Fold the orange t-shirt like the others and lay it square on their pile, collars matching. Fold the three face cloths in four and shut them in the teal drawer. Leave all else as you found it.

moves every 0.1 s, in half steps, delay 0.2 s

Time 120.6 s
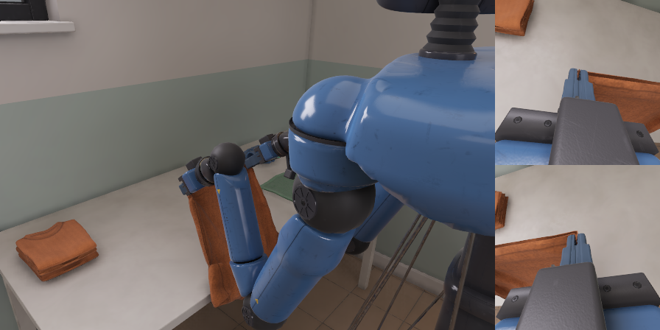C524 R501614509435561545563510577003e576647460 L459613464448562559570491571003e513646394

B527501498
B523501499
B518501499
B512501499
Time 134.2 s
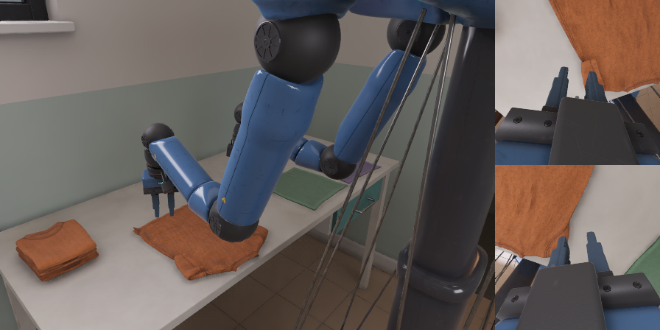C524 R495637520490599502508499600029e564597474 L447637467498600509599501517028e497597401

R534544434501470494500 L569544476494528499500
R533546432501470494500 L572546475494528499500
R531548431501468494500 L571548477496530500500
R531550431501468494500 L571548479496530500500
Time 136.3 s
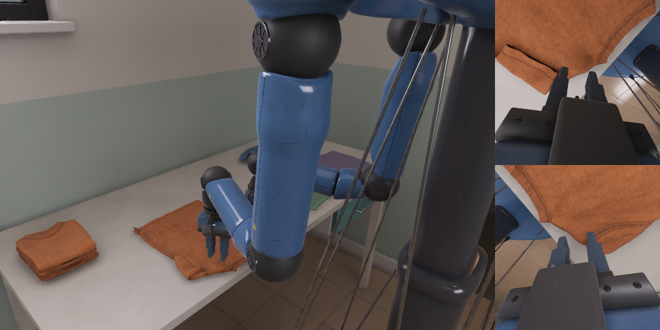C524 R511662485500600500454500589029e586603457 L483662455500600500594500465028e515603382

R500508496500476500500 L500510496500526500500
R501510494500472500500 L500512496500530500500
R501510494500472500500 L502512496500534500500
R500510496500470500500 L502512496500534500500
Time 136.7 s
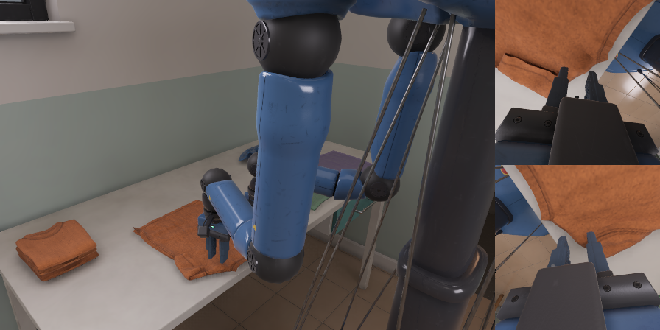C524 R511663485500600500442500582029e586603457 L483663454500600500587500451028e515603381

R502510496500470500500 L500512496500534500500
R503510494500470500500 L500512496500534500500
R501510494500470500500 L502512498500534502500
R499510494500470500500 L502512498500534502500
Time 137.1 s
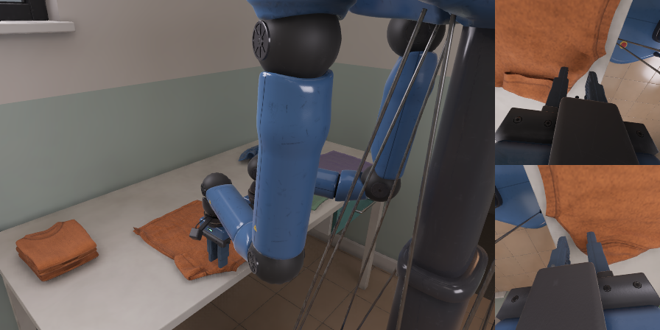C524 R511666484500600500425500566029e587603457 L483666454500600500571500430028e515603381

R501510494500470500500 L500512496500534500500
R500510496500472500500 L500512496500532500500
R500508496500478500500 L500510496500526500500
R500504498500486500500 L500506498500518500500
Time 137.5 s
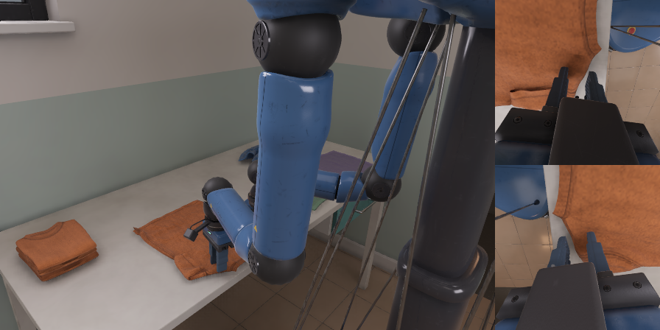C524 R512668482500600500412500547029e587603457 L483669453500600500550500414028e515603380

R500502498500492500500
R500500500 L500500500500502500500
hold
hold
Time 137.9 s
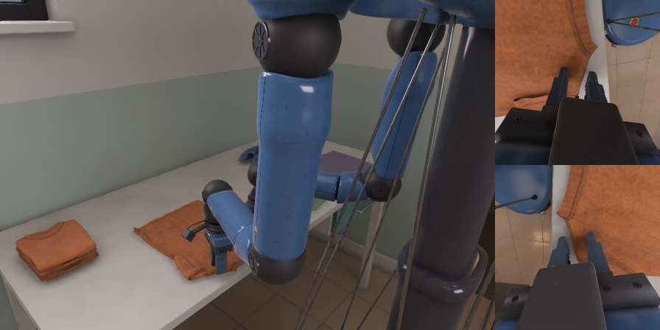C524 R511669482500600500407500538029e587603457 L483670453500600500540500408028e516603380

hold
R500500500 L502500500
R500502500 L502504500
L500506498
R500502500
R500504500 L500502500
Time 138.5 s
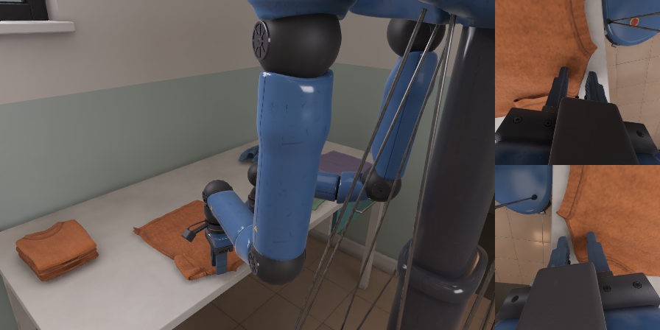C524 R511669482500600500407500538029e587603457 L483671453500600500540500408028e515603380

R500504498 L500504500
R500504498 L500506500
R502504500500500500497 L500504500500500500497
R500504500
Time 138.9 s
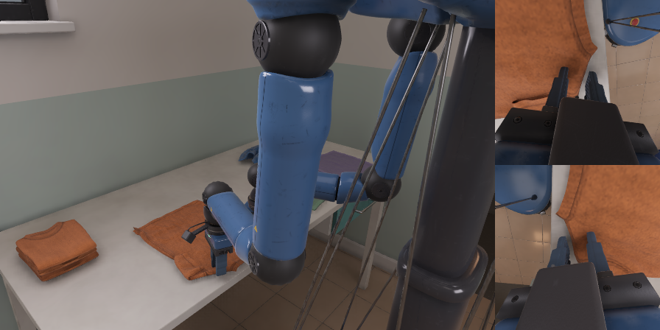C524 R511670482500600500408500538029e587603457 L483672453500600500540500408028e515603380

R500504500500500500494 L500500500500500500494
L500502500
hold
R500500500 L500502500
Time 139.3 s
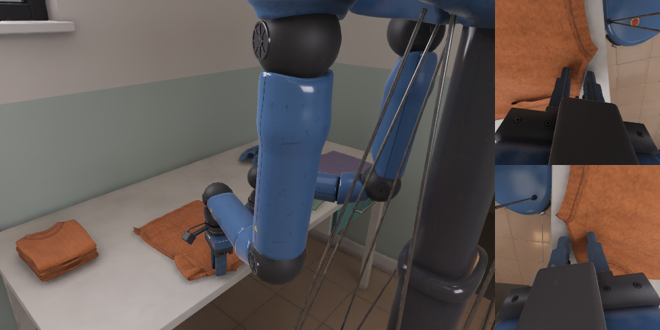C524 R511671482500600500408500538028e587603457 L483672453500600500540500408022e515603380

R500502500500500500496 L500502500500500500495
R500502500
R500502500 L500504498
hold
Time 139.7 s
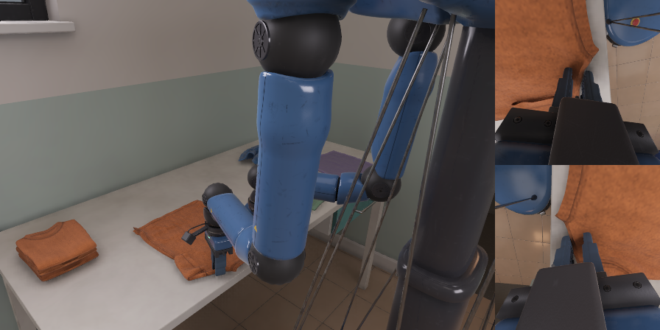C524 R511672482500600500408500538019e587603457 L483673453500600500540500408017e515603380

R500502500500500500496 L502504498500500500497
hold
R500502500
R500502500
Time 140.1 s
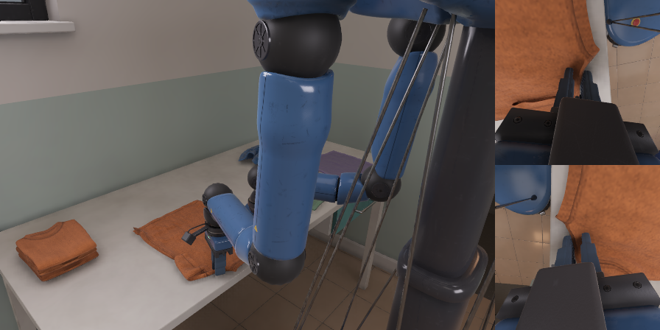C524 R512672482500600500408500538015e587603457 L483673453499600500540500408015e515603380

R500502500500500500496 L500504498498500498496
R500502500
R500504500
L500504498500500500500
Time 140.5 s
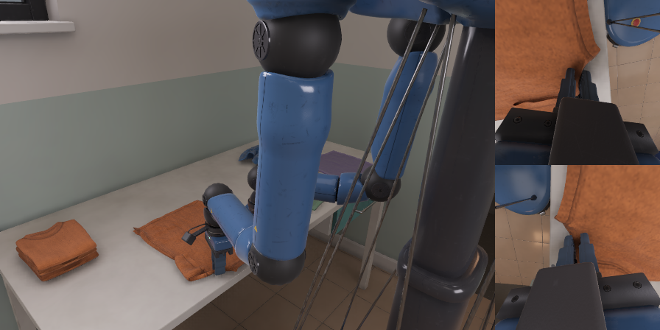C524 R511672482500600500408500538011e587603457 L483673453500600500540500408011e515603380

R500504500500500500497 L500504498500500500497
R500504500498500500506
R502504500498500500497 L500504498498500500497
hold
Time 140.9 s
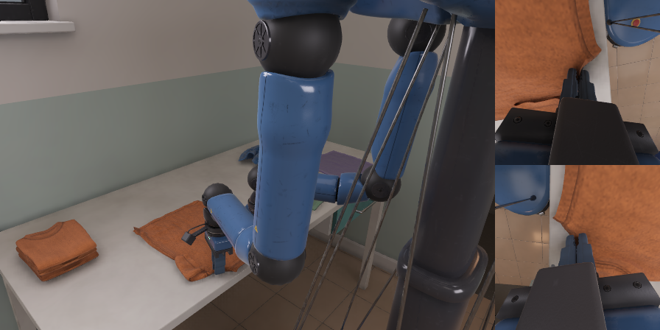C524 R511673482500600500408500538006e587603457 L483673453500600501540501408006e515603380

R502504500500500498500 L500504498500500500503
R502504500500500498507
L500506498498500500495
hold
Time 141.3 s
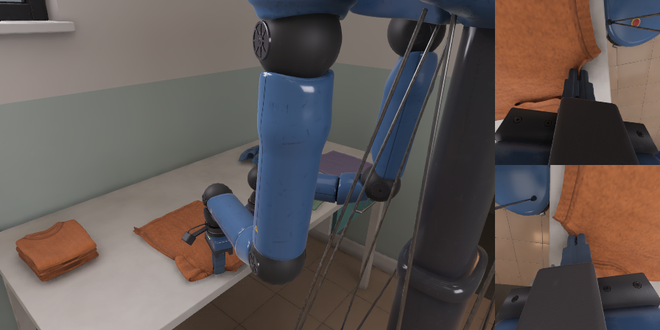C524 R511673482500600500408500538002e587603457 L483673453500600501540501408004e515603380

L500504498
hold
R500506500500500500495
L500506498
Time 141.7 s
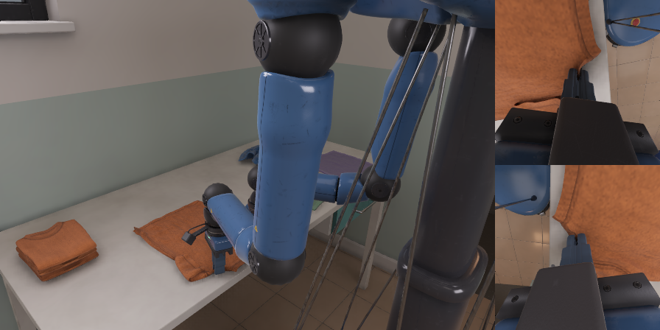C524 R511673482500600500408500538003e586603457 L483673453500600500540500408003e515603380

R502504500
hold
hold
hold
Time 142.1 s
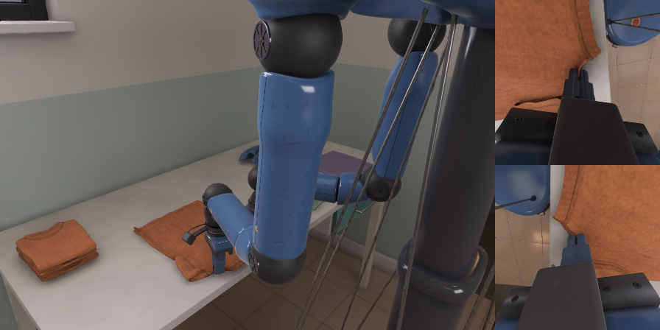C524 R511673482500600500408500538002e587603457 L483673453500600500540500408003e515603380

hold
L500504498
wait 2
R504502497 L505502495
R509498493 L507498491
R515494490 L512494487
R518494488 L516494486
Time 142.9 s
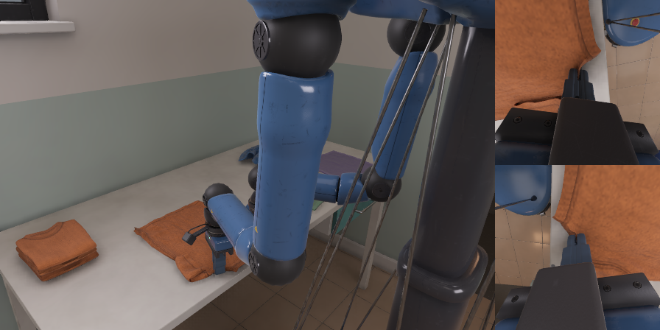C524 R512673481500600500408500538002e587603457 L484672452500600500540500408003e516603380

R518496486 L516496484
R518498484 L516498484
R516498484 L516500484
R518500486 L518500484
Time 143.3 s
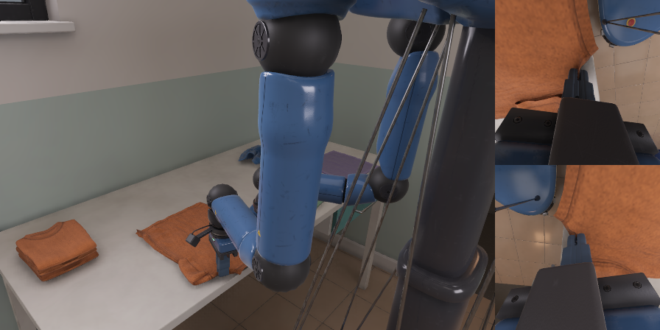C524 R516672479500600500408500538002e591603456 L487672449500600499540500408003e517603376

R518502486 L518502484
R518502484 L518500484
R514500486 L516500486
R509500491 L509500491
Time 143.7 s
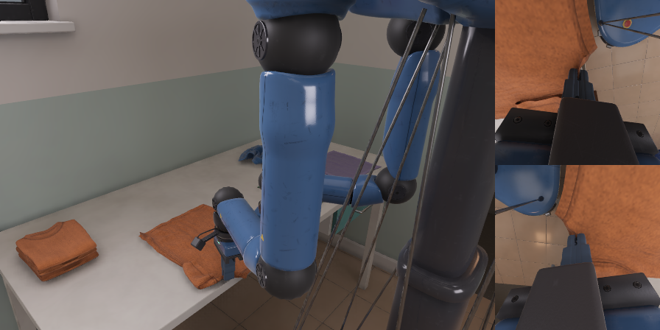C524 R519672475500600500408500538002e596603454 L491672445500600500540500408003e519603372

L504502497
hold
R500500500 L500500500
hold
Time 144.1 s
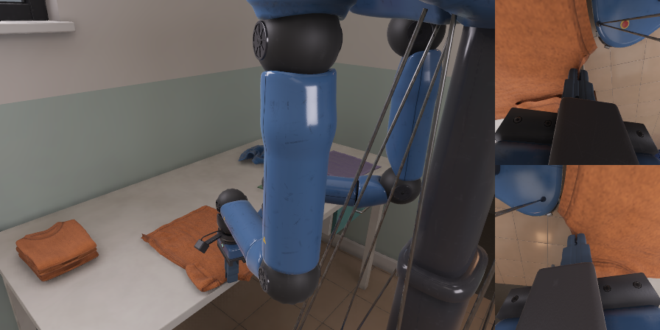C524 R521672474500600500408500538002e598603454 L493672444500600500540500408003e520603369

hold
R502498498 L502498496
R505496495 L505496495
R507496495 L507496495
R507496495500500500518 L507496495500500500517
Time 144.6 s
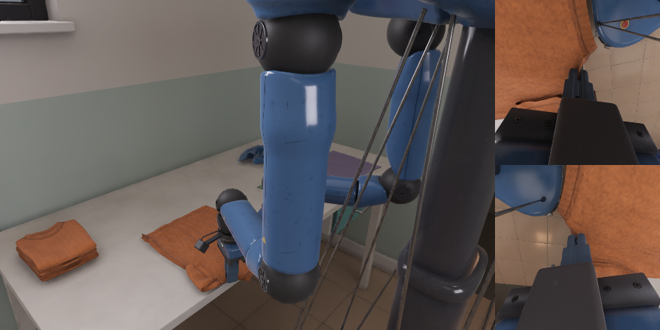C524 R521672473500600500408500538002e598603454 L493672443500600500540500408003e520603369

hold
hold
hold
hold
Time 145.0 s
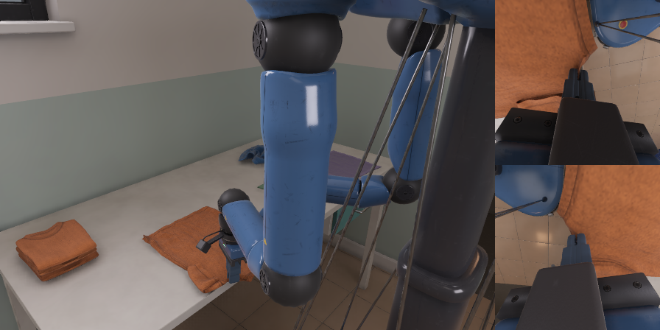C524 R523671472500600500408500538002e600602454 L494671442500600500540500408003e520603368

hold
hold
hold
hold
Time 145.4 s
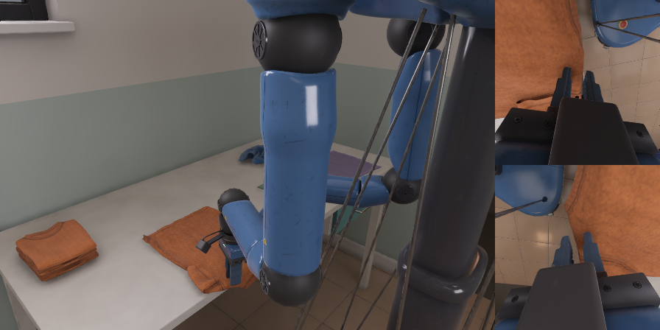C524 R522671472500600500408500538020e600602454 L494671442500600500540500408020e520603368

hold
R502480498 L502480498
R502458496500502500504 L504458497500500500503
R502450498500510500500 L502450498502492500500
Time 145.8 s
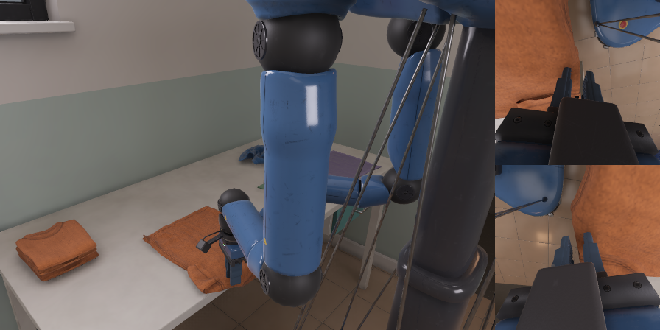C524 R523671472500600500408500538020e600602454 L494671442500600500540500408020e520603368

R502450500500518500506 L500450500502480498504
R503454504500524500500 L496454503500472498500
R503458508500528498504 L491458511500468498500
R502462512500532498500 L486462516502466498500
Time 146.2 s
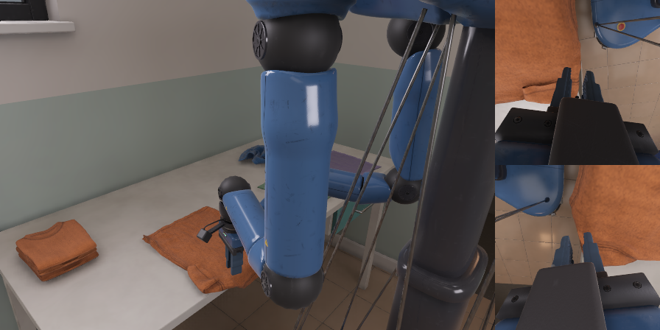C524 R523661472500600500411500545024e601602453 L494661442500600501547501412024e521602366

R504464515500532500500 L483464520502466498503
R506466519500532500500 L479466526502466498500
R507468521500532500504 L472468529502466498500
R507470525500532500500 L468470532502466498500
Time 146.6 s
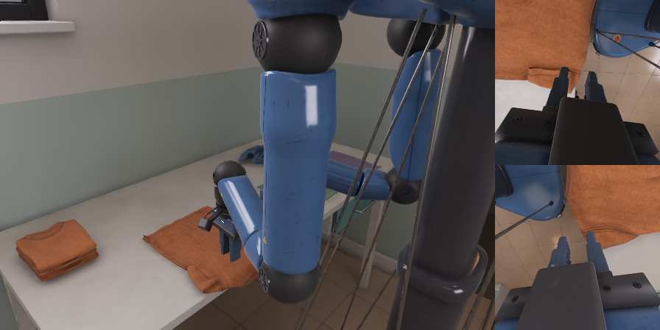C524 R524652475500600500424500564028e600602453 L491652445501600502568501426027e520603370

R508474529500530500500 L465474538502466498503
R508478535500530500500 L458478543502466498500
R507484537500532498504 L454482547502466498500
R509486541500532498500 L449486552502466498500
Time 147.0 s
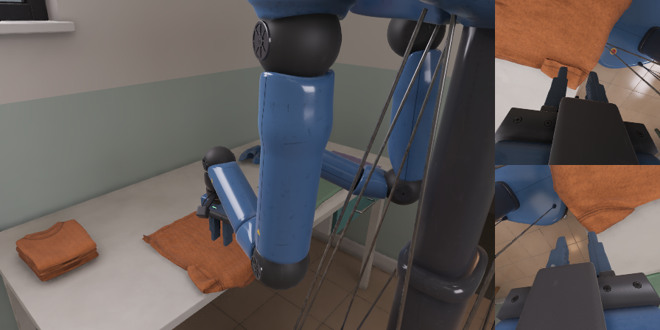C524 R526645480500600500441500581032e599603453 L485645453502600505585501447030e516603379

R511490542500530500500 L447490554502468498500
R510494535500524500500 L456494545502476500500
R505498525502516500500 L470496531500484500500
R502500512502508500500 L484498514500490500500
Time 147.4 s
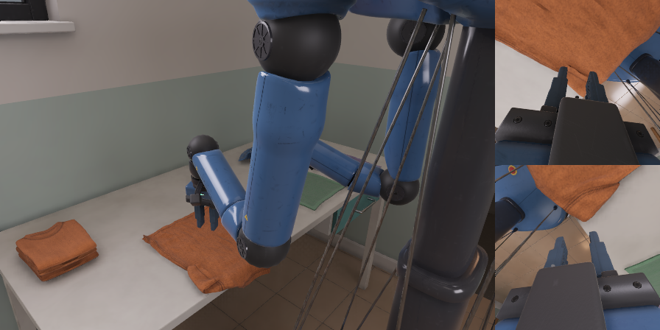C524 R528642489500600500463500593036e596603453 L474642464502600507596500471030e509601392

L496498503
hold
hold
B500500499
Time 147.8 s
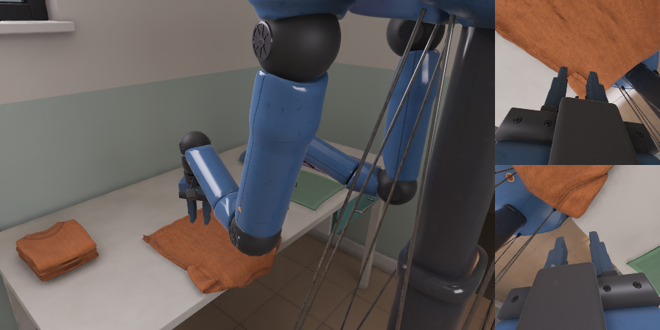C524 R529642493500600500470500595036e595603453 L470642469502600507598500479030e506600396

B502503492
B506509478
B510516462
B514521449
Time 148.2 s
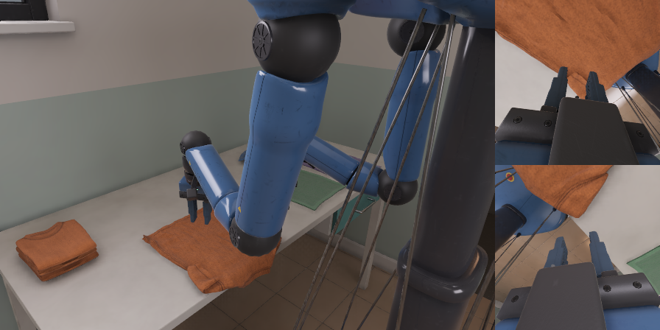C524 R529642493500600500471500596036e595603452 L470642469501600507597500478030e506600397

B517525440
B520527435
B520528432
B519526434
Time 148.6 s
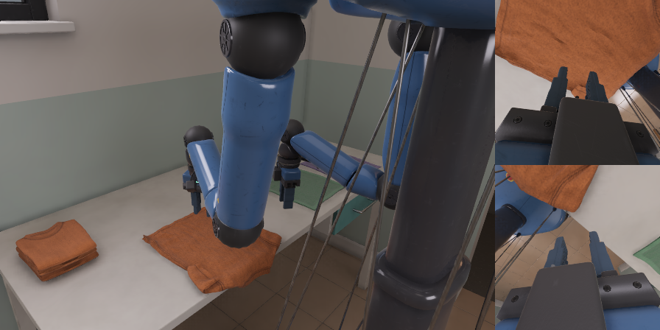C524 R533642495500600500485500599036e592603446 L471642481502600507593500464030e495600404

B517524440
B514520450
B510515462
R502498498 B506509476
